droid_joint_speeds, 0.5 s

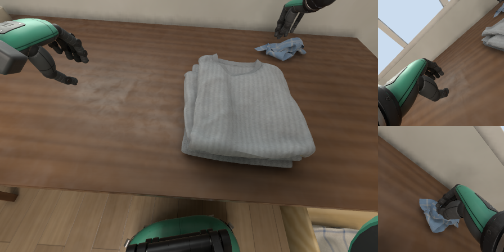R joints -54 134 51 56 102 -39 21, 743 -437 879, 8 -1 -100, 98 -19 9, 0, tips 14 42 124, 21 52 126, 4 51 125, -13 50 122, -28 53 110. L joints 39 55 -10 138 48 -76 30, 512 186 941, 33 -10 -94, -89 30 -34, 39, tips 15 -20 124, 21 -74 125, 4 -74 125, -12 -75 122, -28 -76 109. Torso joints 144. Base. Head -8 42. Camera 192 -12 1166, 54 -10 -84, -13 -99 4

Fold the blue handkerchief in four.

[-0.08, 0.02, 0.05, -0.12, 0.08, -0.01, -0.12, 0.15, -0.001, -0.086, 0.001, 0.001, 0.088, -0.001, 0.000, 0.081, 0.000, -0.001, 0.084, -0.002, 0.001, 0.077, -0.006, 0.00, 0.00, 0.00, 0.00, 0.00, 0.00, 0.00, 0.59, 0.000, 0.000, 0.000, 0.000, 0.000, 0.000, 0.000, 0.000, 0.000, 0.000, 0.000, 0.000, 0.000, 0.000, 0.000, 0.000, 0.000, 0.000, 0.000, 0.00, 0.00]
